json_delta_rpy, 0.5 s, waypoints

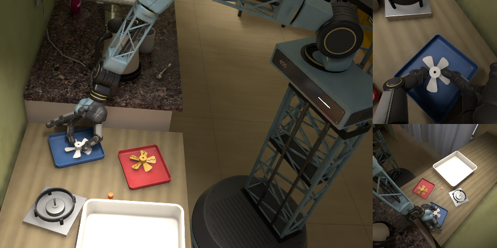R 791 -312 840, 48 29 -83, 57 -82 4, 33, tips 0 -29 176, 30 124 157, 0 27 178, -30 124 157. Camera 1074 685 1974, -44 -58 -69, -87 47 16

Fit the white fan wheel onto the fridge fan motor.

{"arm": {"position": {"x": 0.0, "y": 0.0, "z": -3.9}, "rotation": {"roll": 0.0, "pitch": 0.0, "yaw": -0.1}, "grip": 0.19, "thumb": {"thumb_x": 0.0, "thumb_y": 2.9, "thumb_z": 0.0}, "index": {"index_x": 0.0, "index_y": 1.1, "index_z": 0.0}, "middle": {"middle_x": 0.0, "middle_y": -2.4, "middle_z": 0.0}, "ring": {"ring_x": 0.0, "ring_y": 1.1, "ring_z": 0.0}}}
